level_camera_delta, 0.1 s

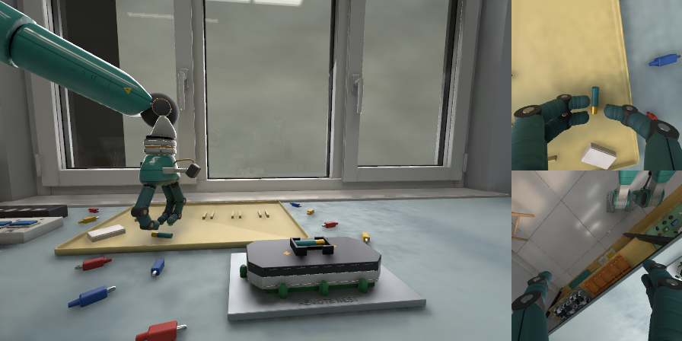R 369 -54 -30, 0 100 0, -83 0 56, 126, tips 0 -75 146, 12 74 147, -12 74 147. L -193 157 402, -1 100 -6, -20 -7 -98, 17, tips 0 18 130, 12 -16 131, -12 -17 131. Base. Head 34 6. Camera 183, 0 10 100, 100 0 0

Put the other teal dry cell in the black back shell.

R500500500 L499506500501501499499t500499500i500500500m500500500 B500500500
